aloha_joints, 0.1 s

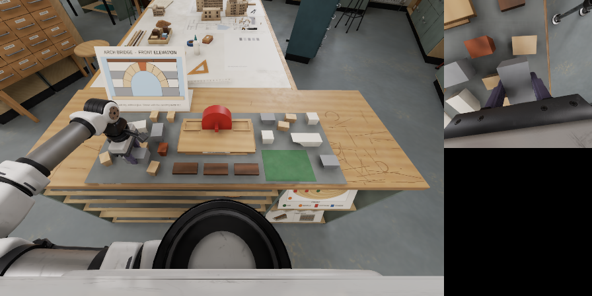R joints -96 96 98 107 87 80 80, 593 330 86, 0 0 -100, -100 1 0, 49. Torso joints 632. Base. Head 0 55. Camera 242 0 633, 57 0 -82, 0 -100 0
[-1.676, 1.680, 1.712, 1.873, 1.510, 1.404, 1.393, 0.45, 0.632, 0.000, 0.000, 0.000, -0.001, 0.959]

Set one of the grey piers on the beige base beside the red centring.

[-1.533, 1.688, 1.707, 1.823, 1.486, 1.434, 1.303, 0.37, 0.632, 0.000, 0.000, 0.000, 0.000, 0.959]
